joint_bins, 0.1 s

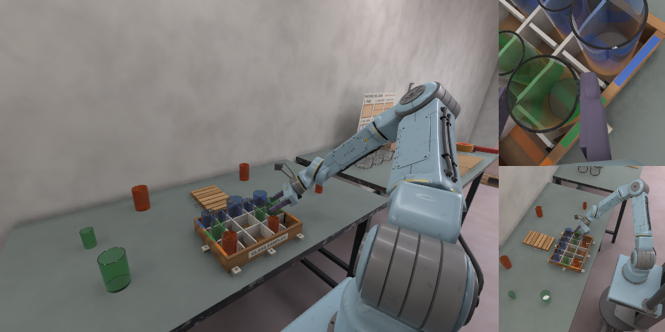R joints 73 59 49 114 26 27 51, 524 -169 77, 51 61 -61, 76 -65 0, 58. Torso joints 520. Base. Camera -4 315 476, 76 -54 -35, -58 -82 1

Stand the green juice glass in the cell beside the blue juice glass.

128 124 128 128 128 131 129 205 128 128 128 128
